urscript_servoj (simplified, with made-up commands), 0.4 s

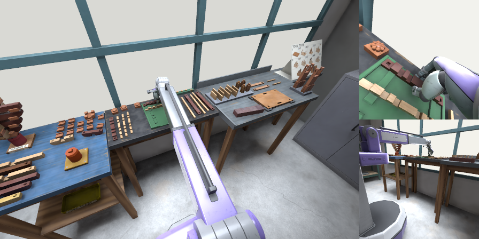R joints 7 93 277 7 -56 -8, 913 -71 844, 0 3 -100, 100 0 0, 18, tips 15 31 122, 24 64 123, 6 64 123, -8 28 64, -17 31 56. Torso joints 501. Base. Camera 33 137 1487, 67 -30 -68, -41 -91 0
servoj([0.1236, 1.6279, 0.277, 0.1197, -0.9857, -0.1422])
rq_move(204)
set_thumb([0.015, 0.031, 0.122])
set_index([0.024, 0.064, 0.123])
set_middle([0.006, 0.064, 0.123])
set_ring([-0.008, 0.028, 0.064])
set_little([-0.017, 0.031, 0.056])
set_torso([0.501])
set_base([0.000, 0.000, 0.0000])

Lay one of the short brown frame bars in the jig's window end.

rq_move(179)
set_thumb([0.015, 0.025, 0.122])
set_index([0.024, 0.071, 0.123])
set_middle([0.006, 0.071, 0.123])
set_ring([-0.008, 0.028, 0.065])
